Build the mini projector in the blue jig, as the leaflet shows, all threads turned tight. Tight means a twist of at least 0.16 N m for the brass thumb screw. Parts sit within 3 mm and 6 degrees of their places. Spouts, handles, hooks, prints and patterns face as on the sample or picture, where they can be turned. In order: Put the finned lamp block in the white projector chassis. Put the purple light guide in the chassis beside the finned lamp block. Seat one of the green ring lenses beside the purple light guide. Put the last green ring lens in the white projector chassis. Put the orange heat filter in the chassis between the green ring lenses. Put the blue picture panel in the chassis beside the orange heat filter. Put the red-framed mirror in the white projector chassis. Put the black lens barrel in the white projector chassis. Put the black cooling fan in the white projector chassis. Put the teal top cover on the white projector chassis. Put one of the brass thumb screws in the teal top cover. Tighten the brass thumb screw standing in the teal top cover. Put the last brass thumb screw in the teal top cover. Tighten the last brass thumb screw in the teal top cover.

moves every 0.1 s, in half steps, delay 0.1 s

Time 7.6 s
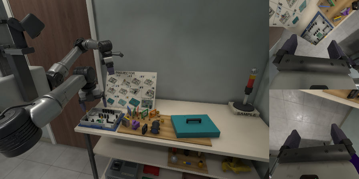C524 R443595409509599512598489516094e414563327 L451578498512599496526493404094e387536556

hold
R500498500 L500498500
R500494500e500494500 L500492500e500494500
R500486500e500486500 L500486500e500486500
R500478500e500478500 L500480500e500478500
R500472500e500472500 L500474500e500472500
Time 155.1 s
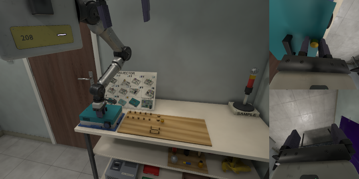C524 R491500353513599508597489477094e433468288 L435638455500600500496500400031e469546513

L500500500500390500500
L498500501500390500500
L499500498499390498500
L499500498502390499500
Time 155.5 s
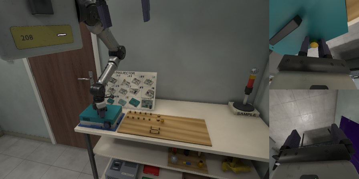C524 R491500353513599508597489477094e433468288 L435638455499600500570500429031e458545518

L500500500500390500500
L500500500500390500500
L498500501500390500500
L499500498502390499500
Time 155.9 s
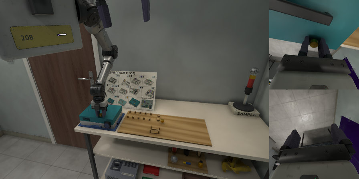C524 R491500353513599508597489477094e433468288 L435638455499600500600501493031e448545521

L500500500501390497500
L500500500499390498500
L498500501500390500500e401496486
L500500500500390500500
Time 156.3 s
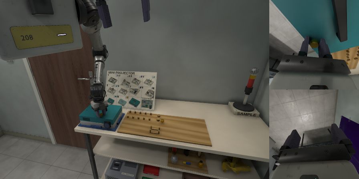C524 R491500353513599508597489477094e433468288 L435638455500600500566500575031e423544520

L501500497500390500500
L499500498500390500500
L500500500502390499500e392498441
L500500500501400497500
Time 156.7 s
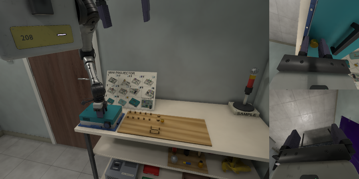C524 R491500353513599508597489477094e433468288 L435638455499600500489500599031e399543510

L500500500501438497500
L497500499500478500500
hold
L503500501500500500500
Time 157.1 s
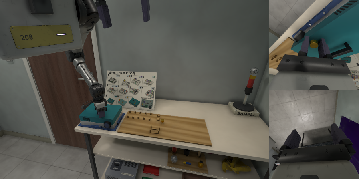C524 R491500353513599508597489477094e433468288 L435638455500600500452500588031e391543504

L500500500500500500487
hold
hold
hold
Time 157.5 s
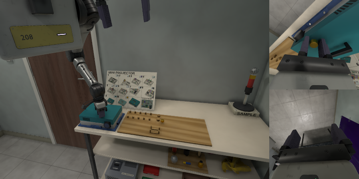C524 R491500353513599508597489477094e433468288 L435638455500600500452500588031e391543504

hold
hold
L500500500500508500500
L502500499500546500493
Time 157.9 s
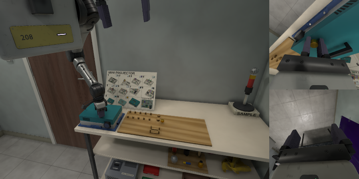C524 R491500353513599508597489477094e433468288 L435638455500600500452500588022e391543504

L502500499500586500504e585502560
L502500499500606500500
L502500499500610500500
L500500500500610500500
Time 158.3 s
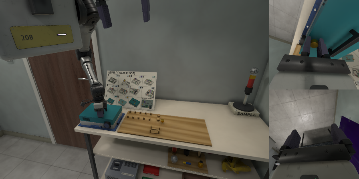C524 R491500353513599508597489477094e433468288 L435638455500600500513500599022e412544516

L500500500500610500500
L500500500500608500500
L502500499500608500500
L502500499500610500500
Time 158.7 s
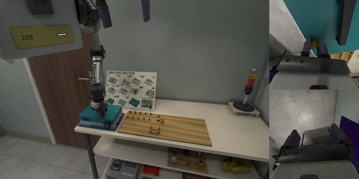C524 R491500353513599508597489477094e433468288 L435638455500600500581500559022e434544521

L500500500500610500500
L500500500500610500500
L500500500500610500500
L500500500500608500500
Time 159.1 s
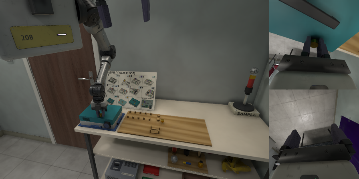C524 R491500353513599508597489477094e433468288 L435638455500600500600500491022e448545520

L500500500500608500500
L500500500501608502500
L500500500501608502500
L500500500501608502500
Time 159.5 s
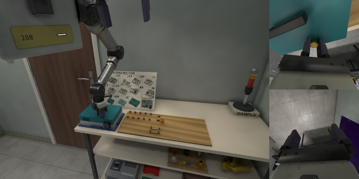C524 R491500353513599508597489477094e433468288 L435638455500600500554500416022e464546516

L500500500501610502500
L501500502501610502500
L501500502501608502500
L501500502500608500500
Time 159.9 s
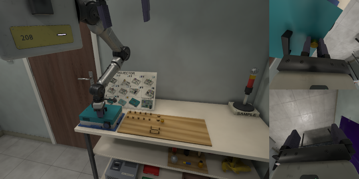C524 R491500353513599508597489477094e433468288 L435638455500600500475500403022e474546510

L500500500500608500500
L501500502502610499500
L501500502502610499500
L501500502502610499500
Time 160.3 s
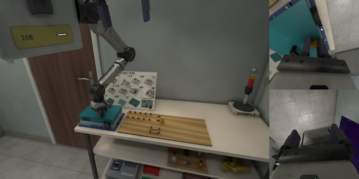C524 R491500353513599508597489477094e433468288 L435638454500600500413500451022e482547504

L501500502502610499500
L501500502502608499500
L501500502502600499500
L501500502502564499500
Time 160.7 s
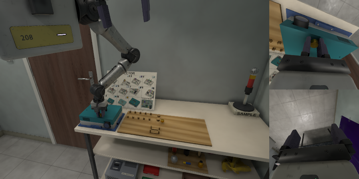C524 R491500353513599508597489477094e433468288 L435638454500600500402500520022e488548499

L501500502500524500500
L501500502
hold
hold
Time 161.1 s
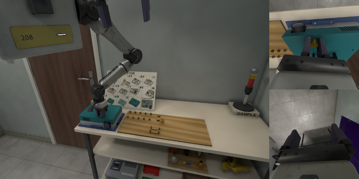C524 R491500353513599508597489477094e433468288 L435638454500600500412500547022e491548496

hold
L501500502502498499510
L501500502502498499508
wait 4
L499500498500492500500
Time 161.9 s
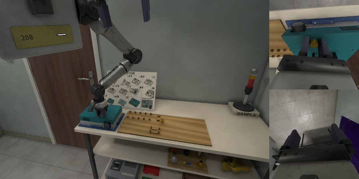C524 R491500353513599508597489477094e433468288 L435638455500600501412500547030e491548496

L499500498498454501500
L500500500500414500500
L499500503500394500500
L500500500499390498500
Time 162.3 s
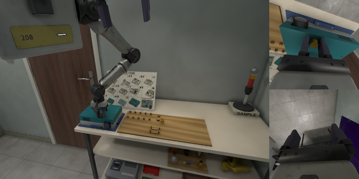C524 R491500353513599508597489477094e433468288 L435638455500600500400500496030e486547501

L500500500500390500500
L500500500500390500500
L500500500500390500500
L500500500500390500500
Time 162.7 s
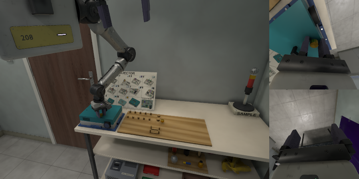C524 R491500353513599508597489477094e433468288 L435638455499600500435500424030e478547508

L500500500499390498500
L500500500499390498500
L498500501500390500500
L500500500500390500500
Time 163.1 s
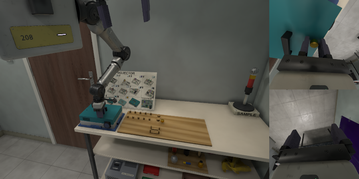C524 R491500353513599508597489477094e433468288 L435638455500600500512500401030e469546514

L499500498500390500500
L499500498500390500500
L500500500500390500500
L500500500500388500500
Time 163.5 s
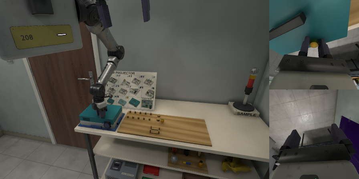C524 R491500353513599508597489477094e433468288 L435638454500600500581500441030e458545518

L500500500502390499500
L498500501502390499500
L498500501500390500500
L500500500499390498500e422496506
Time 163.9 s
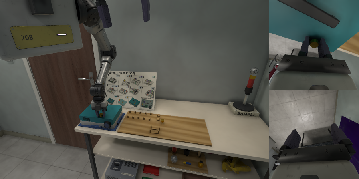C524 R491500353513599508597489477094e433468288 L435638455499600500598501519030e442545521

L502500499499390498500
L499500498500390500500
L498500501500392500500
L499500498500390500500
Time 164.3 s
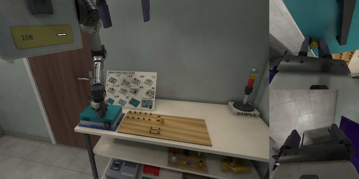C524 R491500353513599508597489477094e433468288 L435638455499600500552500585030e422544520

L499500498500390500500
L499500498502390499500
L500500500502392499500
L500500500501400497500e405498435
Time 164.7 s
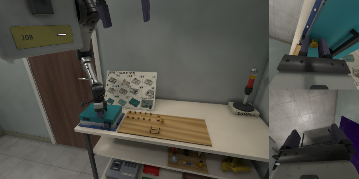C524 R491500353513599508597489477094e433468288 L435638455499600500473500596030e398544509

L500500500499436498500
hold
hold
hold
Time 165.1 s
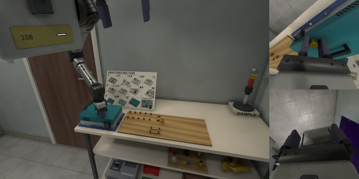C524 R491500353513599508597489477094e433468288 L435638455500600500447500585030e391543504

hold
hold
L500500500500500500488
hold
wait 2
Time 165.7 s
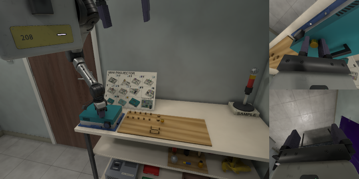C524 R491500353513599508597489477094e433468288 L435638455500600500447500585023e391543504

L500500500500500500493
hold
L500500500500524500500
L500500500500568500500
L500500500500600500500
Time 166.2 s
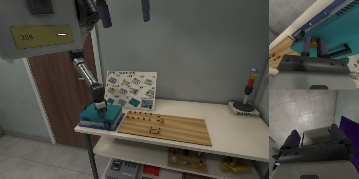C524 R491500353513599508597489477094e433468288 L435638455500600500453500588022e392543505

L503500501500612500500
L502500499500612500500e621502552
L502500499500612500500
L501500502500612500500
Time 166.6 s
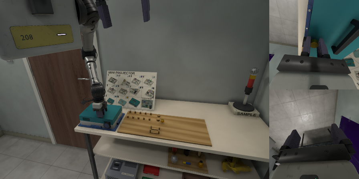C524 R491500353513599508597489477094e433468288 L435638454500600500538500593022e421544519

L501500502500612500500
L500500500500612500500
L502500499500612500500
L502500499500612500500
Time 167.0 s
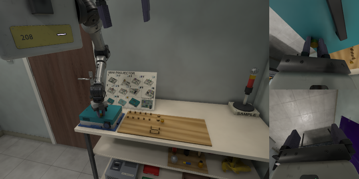C524 R491500353513599508597489477094e433468288 L435638455500600500594500534022e442545521

L502500499500612500500
L500500500500610500500
L500500500500610500500
L500500500500610500500
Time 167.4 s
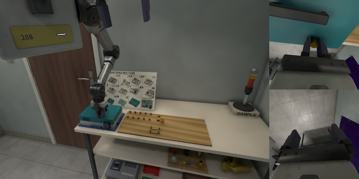C524 R491500353513599508597489477094e433468288 L435638455500600500589500454022e458545518

L500500500500612500500
L500500500500612500500
L500500500500610500500
L500500500500610500500
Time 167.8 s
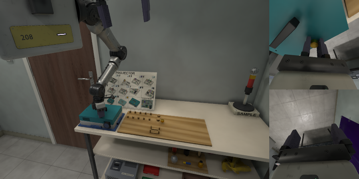C524 R491500353513599508597489477094e433468288 L435638455500600500526500403022e469546513

L501500502500612500500
L501500502500610500500
L500500500500610500500
L500500500500610500500
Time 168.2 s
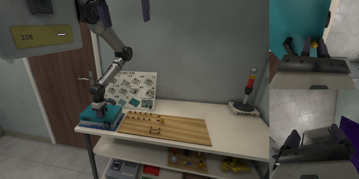C524 R491500353513599508597489477094e433468288 L435638455500600500446500416022e478547507

L501500502500612500500
L501500502500612500500
L501500502500612500500
L501500502500610500500
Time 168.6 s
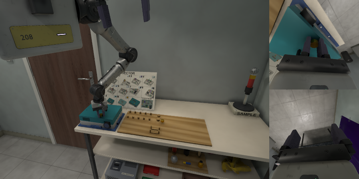C524 R491500353513599508597489477094e433468288 L435638454500600500402500483022e486547501

L501500502500610500500
L501500502500586500500
L501500502500544500500
hold
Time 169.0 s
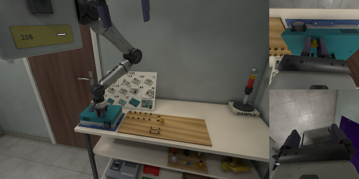C524 R491500353513599508597489477094e433468288 L435638455500600500411500546022e491548495

hold
L501500502500498500510
L501500502500498500508
hold
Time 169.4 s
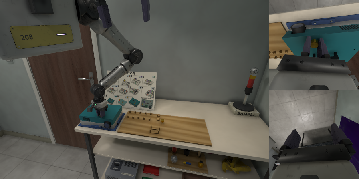C524 R491500353513599508597489477094e433468288 L435638455500600500414500551023e492548494

hold
L499500498500492500500
L498500496500454500500
L499498498500412500500
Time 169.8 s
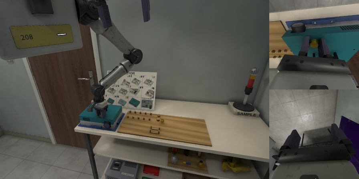C524 R491500353513599508597489477094e433468288 L435638455500600500411500546030e491548495

L498498501500392500500
L500500500500390500500
L500500500500390500500
L500500500500390500500
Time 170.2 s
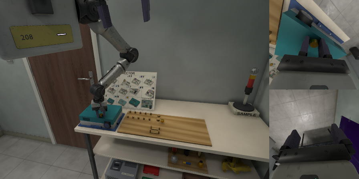C524 R491500353513599508597489477094e433468288 L435638454500600500405500469030e485547502

L500500500500390500500
L500500500499388498500
L501500502499388498500
L500500500500390500500
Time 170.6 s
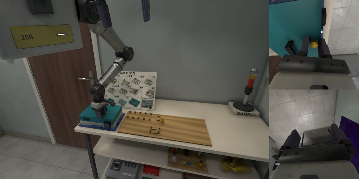C524 R491500353513599508597489477094e433468288 L435638455500600500458500409030e477547509

L500500500500390500500
L499500498500390500500
L498500501500390500500
L500500500500390500500
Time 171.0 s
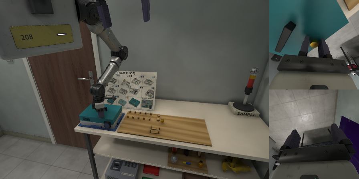C524 R491500353513599508597489477094e433468288 L435638455500600500538500407030e467546514

L500500500500390500500
L499500498500390500500
L499500498502390499500
L500500500502390499500
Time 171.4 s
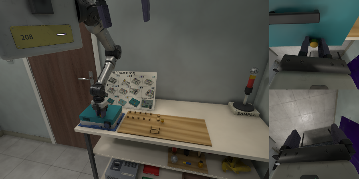C524 R491500353513599508597489477094e433468288 L435638454499600500594501465030e456545519

L500500500499390498500
L498500501499390498500
L498500501500390500500
L500500500500390500500e410498496
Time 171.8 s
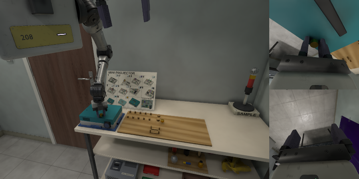C524 R491500353513599508597489477094e433468288 L435638455499600500584501554030e434544521

L500500500502390499500
L499500498502392499500
L499500498499392498500
L500500500499390498500
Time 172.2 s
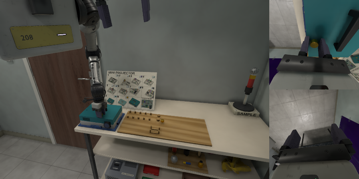C524 R491500353513599508597489477094e433468288 L435638455500600500518500598030e412544516

L500500500500390500500e393498444
L499500498500398500500
L500500500502436499500
hold
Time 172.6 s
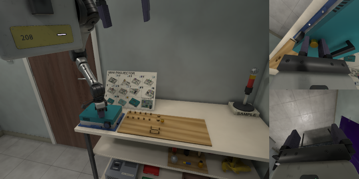C524 R491500353513599508597489477094e433468288 L435638455499600500454500589030e395543507

L503500501499498498500
hold
hold
L500500500500502500485
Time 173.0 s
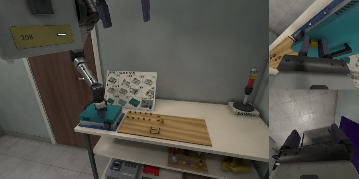C524 R491500353513599508597489477094e433468288 L435638455500600500450500587030e392543505

hold
hold
L499500498
hold
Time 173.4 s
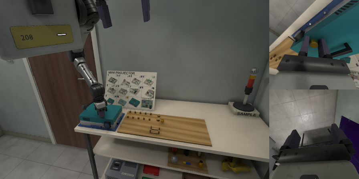C524 R491500353513599508597489477094e433468288 L435638455500600500451500587028e392543505

hold
L500500500500506500500
L500500500500544500500
L500500500500582500500e584502557
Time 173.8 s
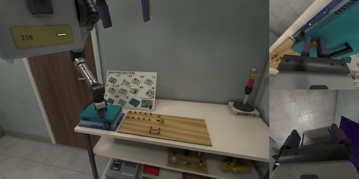C524 R491500353513599508597489477094e433468288 L435638454500600500463500593021e395543507

L503500501500578500490
L503500501500554500500
L500500500500540500500
L500500500500538500500
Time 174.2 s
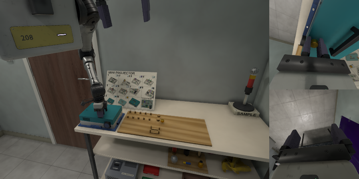C524 R491500353513599508597489477094e433468288 L435638455500600500508500600021e409544515

L500500500500538500500
L500500500500542500500
L500500500500566500500
L500500500500594500500
